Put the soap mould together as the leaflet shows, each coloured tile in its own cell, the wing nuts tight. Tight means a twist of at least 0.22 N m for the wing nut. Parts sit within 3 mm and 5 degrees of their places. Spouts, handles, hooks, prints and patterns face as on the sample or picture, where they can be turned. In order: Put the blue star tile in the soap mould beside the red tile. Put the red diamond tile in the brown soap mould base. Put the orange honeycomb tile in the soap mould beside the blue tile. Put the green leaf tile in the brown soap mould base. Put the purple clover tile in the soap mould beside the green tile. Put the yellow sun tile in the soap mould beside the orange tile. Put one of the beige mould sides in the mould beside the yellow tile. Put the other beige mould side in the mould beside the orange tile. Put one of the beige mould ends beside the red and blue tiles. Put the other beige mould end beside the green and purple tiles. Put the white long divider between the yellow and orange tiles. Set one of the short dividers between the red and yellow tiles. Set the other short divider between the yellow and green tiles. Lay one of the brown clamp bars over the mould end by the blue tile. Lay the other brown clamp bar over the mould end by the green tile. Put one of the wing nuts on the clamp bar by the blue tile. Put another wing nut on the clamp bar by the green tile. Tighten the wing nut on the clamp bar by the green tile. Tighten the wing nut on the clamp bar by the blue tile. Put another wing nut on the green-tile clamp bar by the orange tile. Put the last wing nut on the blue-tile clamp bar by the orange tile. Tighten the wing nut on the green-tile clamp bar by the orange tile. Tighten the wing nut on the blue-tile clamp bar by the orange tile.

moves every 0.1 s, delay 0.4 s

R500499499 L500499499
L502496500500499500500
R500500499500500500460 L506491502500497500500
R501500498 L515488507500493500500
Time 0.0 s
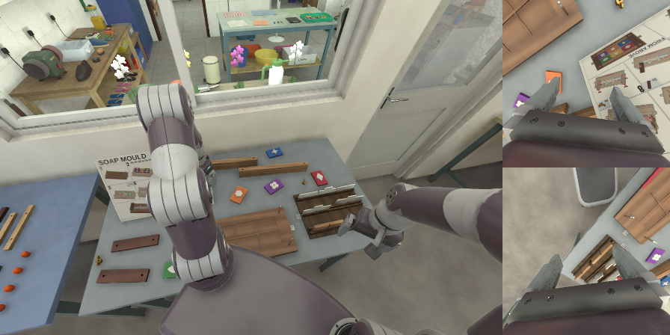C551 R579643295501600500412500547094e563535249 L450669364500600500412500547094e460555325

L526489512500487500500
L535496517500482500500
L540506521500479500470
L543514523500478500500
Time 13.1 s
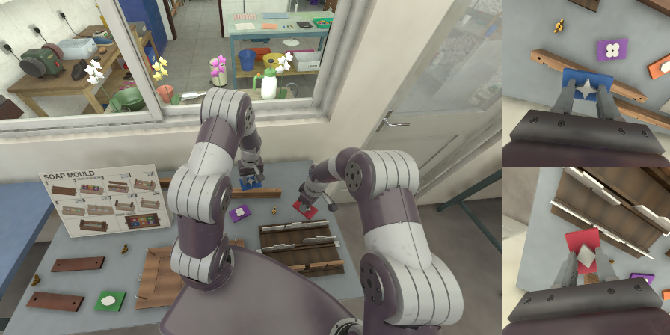C551 R557681341501600501429501430035e556568297 L499674366500600500403500476041e488559328

B479514547
B475516556
B472518563
B469520570
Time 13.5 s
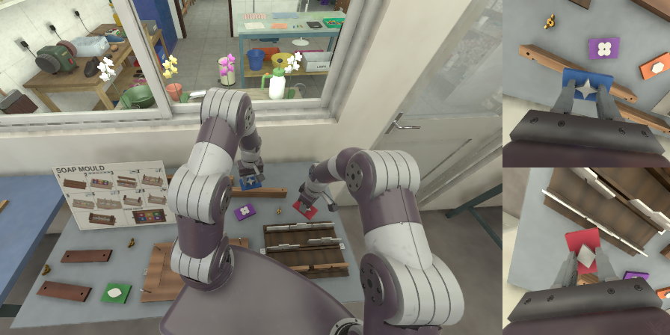C552 R556681340500600501429501430035e555568296 L498674366499600500403500476041e487558328

B467521576
B465522580
B464523583
B463523583
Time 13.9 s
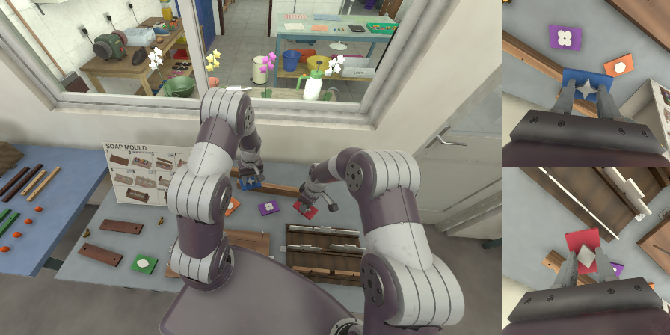C551 R557681340501600501429501430035e556568296 L499674366500600500403500476041e488558328

B463523584
B464522581
B466521577
B468520572
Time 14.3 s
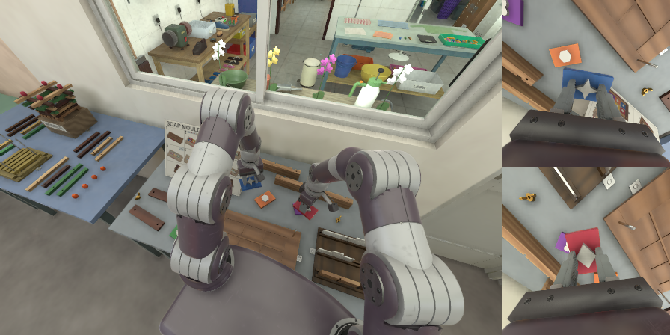C552 R557681340501600501429501430035e556568296 L499674366500600500403500476041e488558328

B471519566
B475517558
B478514550
B483511540
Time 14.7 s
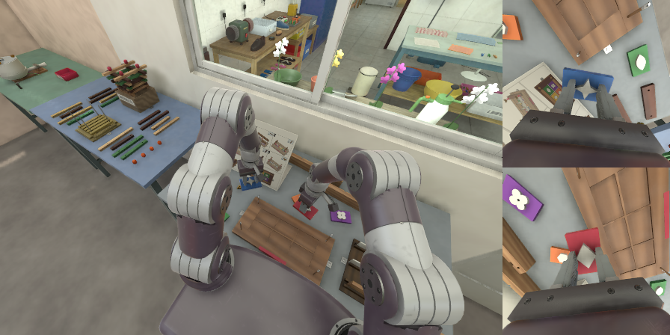C551 R557681340501600501429501430035e557568297 L499674366500600500403500476041e489559328

B487508530
B492506519
hold
hold
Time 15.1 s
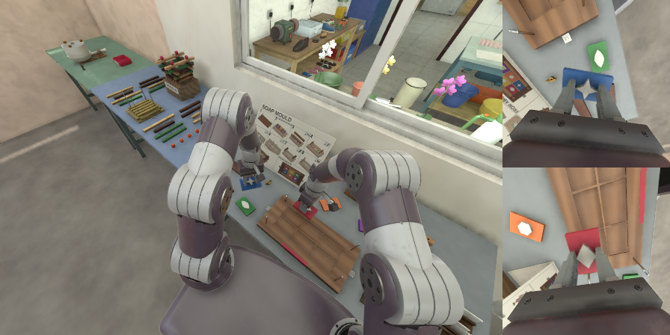C551 R558681341501600501429501430035e558568297 L500674366500600500403500476041e490559328

hold
hold
hold
hold
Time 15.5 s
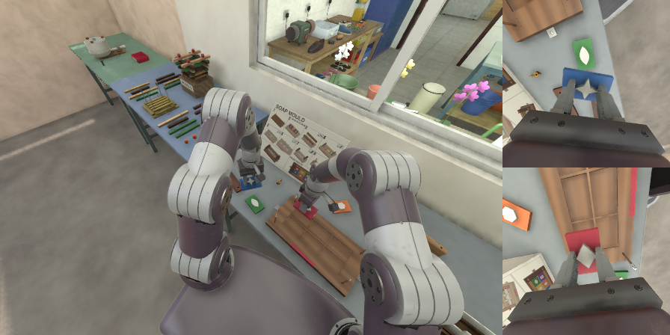C551 R557681341501600501429501430035e557568297 L500674366500600500403500476041e489559329

R500504498 L500506498
R501511499 L501515498
R501522499 L501527497
R501529499 L501533497
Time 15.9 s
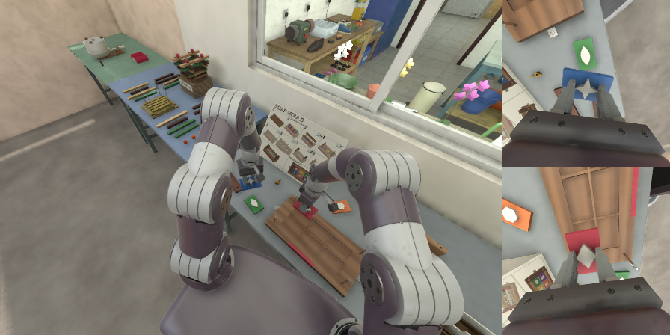C551 R557681341501600501429501430035e556568297 L499674366500600500403500476041e488559328

R501531498 L501530497
R500527497501499500500 L501520497
R500519497 L500510498
R500510498 L500502498
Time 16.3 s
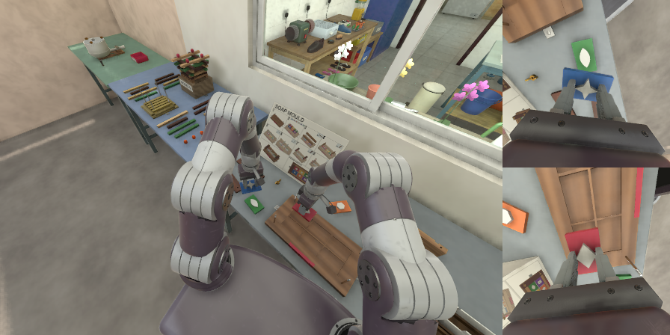C551 R557689340501600500429501430035e556574300 L499684366500600500403500476041e490565333

L500498498500499500500
hold
L501499499
hold
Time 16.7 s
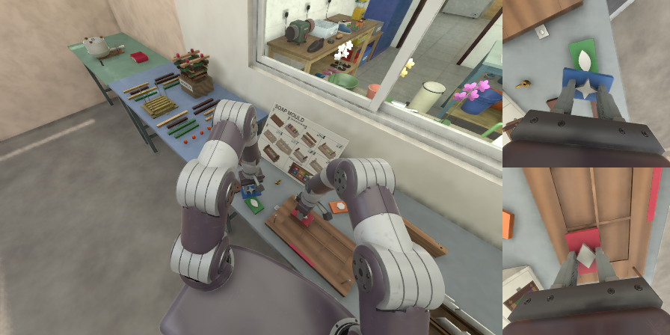C551 R557698340501600501430501429035e556581303 L499690365500600500403500476041e491570336

hold
hold
hold
hold
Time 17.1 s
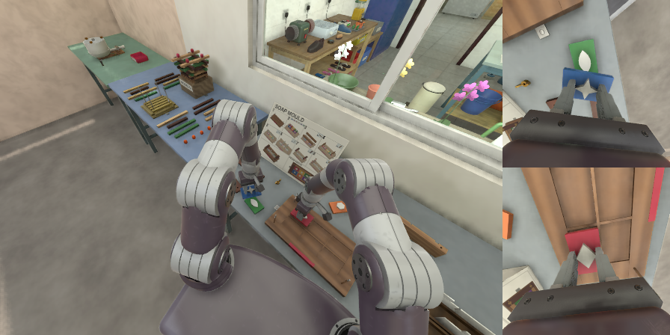C551 R557698340501600501430501429035e556581303 L499690365500600500403500475041e491570336

hold
R500500499
R500502499
R500504498500501501500
R500505498
R500505499
R500504499
R500504499
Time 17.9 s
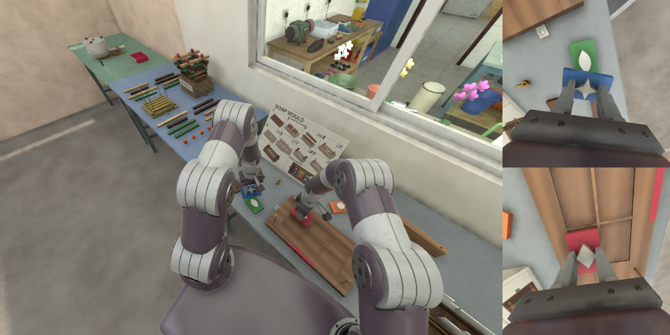C551 R557699340500600501430501429035e556582304 L499690365500600500403500475041e491570336

R500504499
R500503499
hold
hold
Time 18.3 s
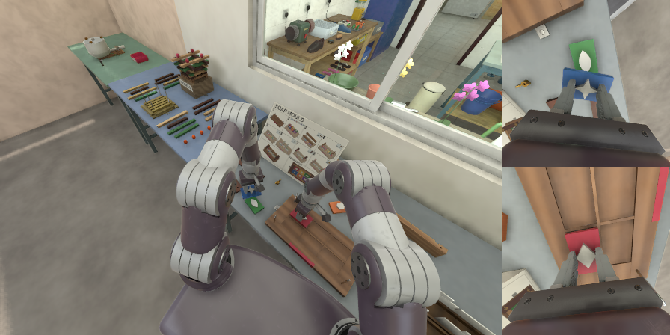C551 R557702340500600501429500430035e556584304 L499690365500600500403500475041e491570336

hold
R501500498500500500513
hold
hold
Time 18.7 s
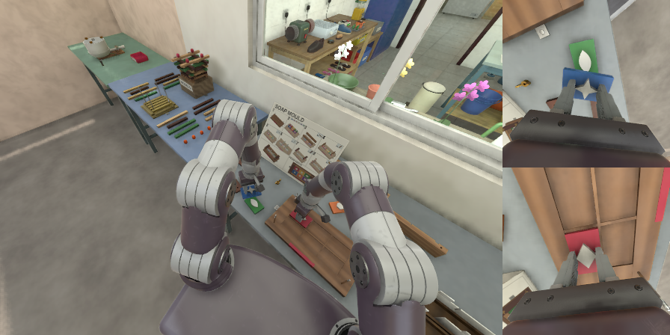C551 R557703340500600501429500430035e556584305 L499690365500600500403500475041e491570336

R500499499
R501495499 L503497496500502500500
R502489500 L508494492500505500500
R510482502500501500500 L517489485501511499500
R521475504500502500500 L527483477500518499500
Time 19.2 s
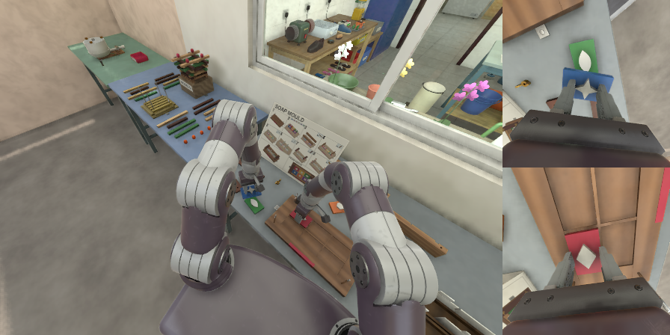C551 R557703340500600501429500430048e556585305 L500690365500600500403500475041e491570336

R534475508500503500500 L534478471500522500500
R544482512500503500500 L538477468500524500500
R552490515500503500506 L540477467500525500500
R555497516500504500500 L540477467499526499500
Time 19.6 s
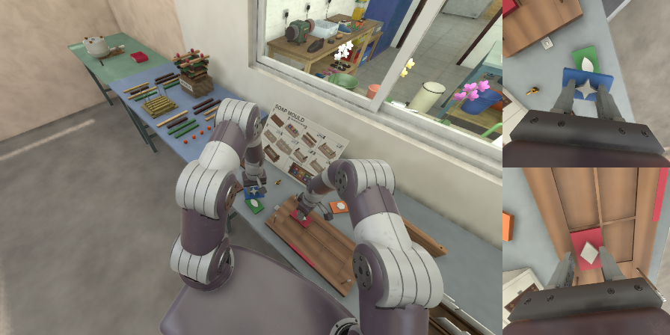C551 R561696341500600501428501431048e560580303 L506686360500600501400501490041e495566331

R555503516500504499500 L540479466499527499500
R555508516500504499500 L541483466499527499500
R550512515500504499500 L540493466500526500500
R543518512 L537507469500524500500
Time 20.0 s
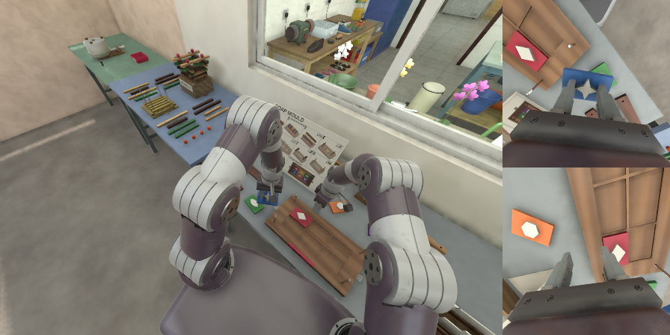C551 R581692348499600501425500434054e571581303 L522677347500600501403500525041e503558319

R531519509501502499500 L531523473499521499500
R517516505 L522537481499515499500
R506509503501501499500 L513545488500509499500
L505546494500504499500
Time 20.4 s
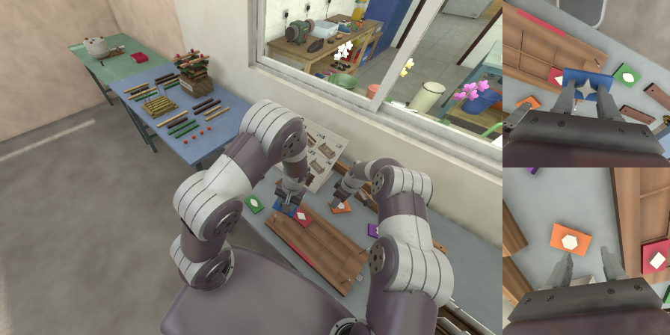C551 R602696354499600500421499438054e583593305 L538674334500600501419499558041e511557310

R499500500 L501538497500502499500
L500524498
L499512499
hold
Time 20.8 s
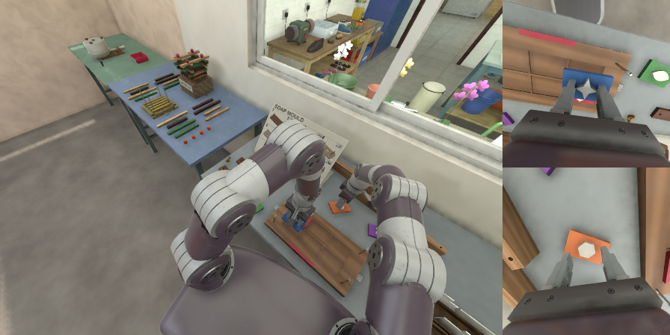C551 R606701355500600500421500439054e585599305 L545693329500600500429500570041e522570312

hold
R499499499
hold
hold
